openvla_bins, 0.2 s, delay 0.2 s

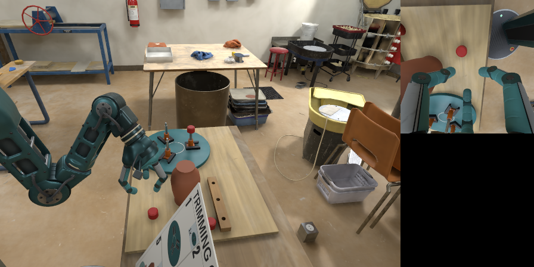R -157 144 689, -2 83 56, -93 -22 30, 53, tips 0 -35 152, 30 17 152, -30 17 152. Base. Camera 608, 3 -83 -56

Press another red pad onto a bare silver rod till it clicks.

131 139 127 128 130 130 93 128 128 128 128 128 128 128 128 128 128 128 128
